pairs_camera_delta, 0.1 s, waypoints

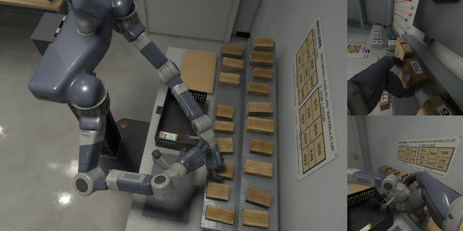R 78 121 1071, 12 -28 95, 87 -44 -24, 65, tips 15 7 124, 24 87 126, 7 87 126, -10 40 66, -21 39 59. L 213 238 1227, 63 49 61, 22 -86 46, 70, tips 15 -5 124, 24 -90 126, 7 -90 125, -9 -40 58, -21 -40 53. Base. Camera 1312, 0 -47 -88

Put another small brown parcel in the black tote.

R: position x=+3 y=-8 z=+3 rotation rx=+1.1 ry=+0.7 rz=+1.0 grip=+31 thumb thumb_x=+0 thumb_y=-19 thumb_z=-1 index index_x=+0 index_y=+19 index_z=-2 middle middle_x=+0 middle_y=+19 middle_z=+0 ring ring_x=+0 ring_y=+0 ring_z=+0 little little_x=+0 little_y=+0 little_z=+0 | L: position x=-12 y=-31 z=-32 rotation rx=-0.2 ry=-0.4 rz=+0.7 grip=-14 thumb thumb_x=+0 thumb_y=-13 thumb_z=+0 index index_x=-1 index_y=+6 index_z=+0 middle middle_x=+0 middle_y=+8 middle_z=-1 ring ring_x=+0 ring_y=-1 ring_z=-1 little little_x=+1 little_y=+0 little_z=+0 | base forward=+0 left=+0 turn_left=+0.0
